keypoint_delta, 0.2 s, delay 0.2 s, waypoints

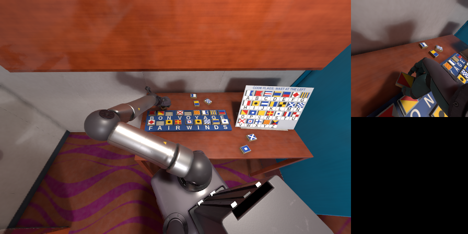R -93 683 618, -20 95 24, 80 1 60, 24, tips 15 19 124, 15 71 125, 6 45 64, -10 43 57, -22 42 52. Base. Camera 747, 0 81 59, 100 0 0

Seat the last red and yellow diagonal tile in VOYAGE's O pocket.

R553499475560503539548501481t501512498i501488497m500500498r500500501l500500500 B500500500
